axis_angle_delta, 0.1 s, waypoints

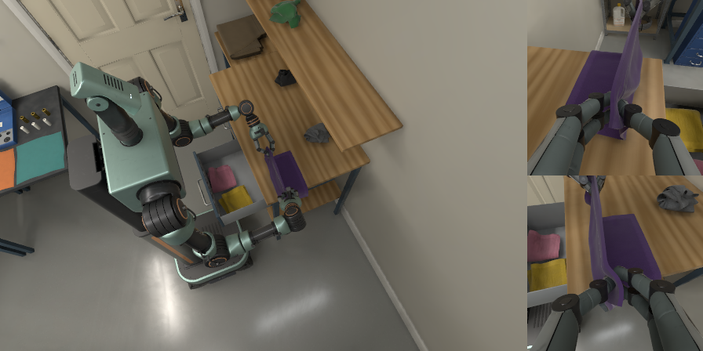R 493 -130 904, 18 72 -67, 98 -18 7, 0, tips 0 -6 146, 12 6 148, -12 5 147. L 494 96 905, 17 -72 -67, -98 -17 -7, 0, tips 0 8 146, 12 -4 147, -12 -3 148. Base. Camera 282 -607 2148, 10 43 -90, 93 -35 -6

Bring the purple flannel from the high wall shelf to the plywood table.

right position: 2.1 0.1 -1.4; rotation: -0.04 0.89 -0.46 1.3; thumb: 0.0 2.4 -1.5; index: 0.0 -2.1 -1.1; middle: 0.0 -1.9 -1.0
left position: 2.1 0.1 -1.3; rotation: -0.03 0.90 0.44 1.3; gripper: 0.1; thumb: 0.0 -2.5 -1.4; index: 0.0 1.8 -1.0; middle: 0.0 2.0 -1.1
base: 0.0 0.0 0.0
